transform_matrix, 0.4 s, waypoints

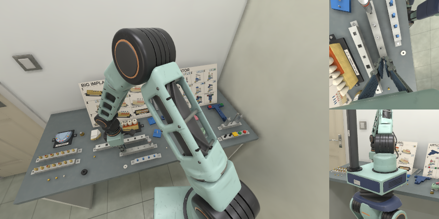R 325 353 64, 0 0 -100, -97 -23 0, 7. Base. Camera -1 133 741, 67 -2 -74, -3 -100 0
matrix: 0.229 -0.973 0.003 0.325 -0.973 -0.229 0.003 0.353 -0.002 -0.003 -1.000 0.064; gripper: 0.007
base: 0.000 0.000 0.000

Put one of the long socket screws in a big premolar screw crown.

matrix: 0.229 -0.973 0.002 0.360 -0.973 -0.229 0.002 0.362 -0.002 -0.002 -1.000 0.100; gripper: 0.000
